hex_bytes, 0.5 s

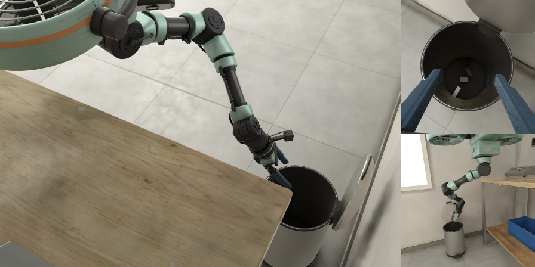R 245 1084 751, 55 84 -2, -3 0 -100, 80. Camera 1558, -1 77 64, 100 1 0

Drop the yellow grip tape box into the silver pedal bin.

8168067AD800800800015
